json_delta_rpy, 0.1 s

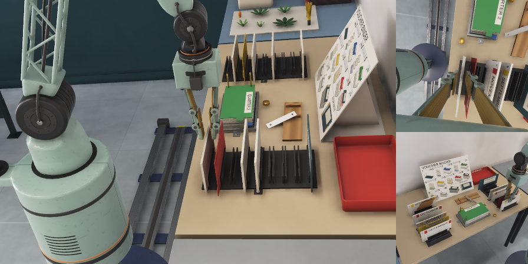R 98 -429 118, 1 0 -100, 1 -100 0, 24. Camera -1107 -678 942, 81 19 -56, 13 -98 -13

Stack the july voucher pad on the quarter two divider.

{"arm": {"position": {"x": -0.1, "y": 0.0, "z": 0.0}, "rotation": {"roll": 0.0, "pitch": -0.1, "yaw": 0.0}}}
